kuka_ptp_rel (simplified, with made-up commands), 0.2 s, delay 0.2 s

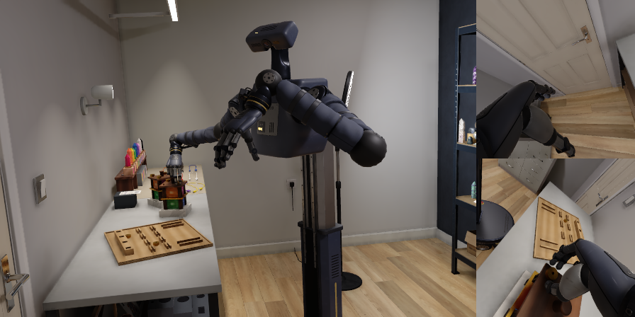R joints -32 61 51 43 95 -102 -120, 168 -710 180, 2 1 -100, 55 84 1, 29, tips 15 25 124, 24 69 125, 6 69 125, -10 40 66, -22 39 59. L joints 40 64 -13 129 64 -100 40, 457 319 436, 0 0 -100, -100 0 0, 96, tips 15 12 123, 21 -106 124, 4 -106 125, -13 -107 122, -28 -104 102. Torso joints 910. Base. Camera 1070 1307 625, -52 -84 -16, -84 54 -6

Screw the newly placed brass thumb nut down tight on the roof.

R: PTP_REL {A1 -0.04, A2 -0.02, A3 0.02, A4 0.12, A5 0.01, A6 0.02, A7 0.09}
R: GRIP(19.5)
R: SET_index({index_x -1.0, index_y 0.9, index_z 0.0})
R: SET_middle({middle_x 1.0, middle_y 0.8, middle_z 0.0})
L: PTP_REL {A1 -0.02, A2 -0.01, A3 -0.01, A4 -0.08, A5 -0.02, A6 0.05, A7 -0.06}
